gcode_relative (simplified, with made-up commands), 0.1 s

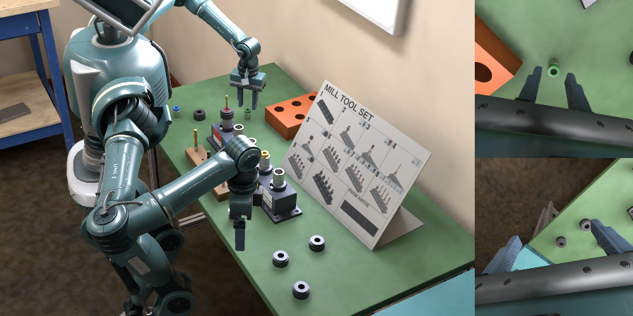R 261 -450 1030, 0 0 -100, 29 96 -1, 110. L 443 272 880, 0 1 -100, -84 54 1, 38. Base. Camera 35 -1441 2014, 17 77 -61, 98 -21 0

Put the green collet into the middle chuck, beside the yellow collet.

T2 G91 G1 X-0.5 Y0.2 Z-4.2
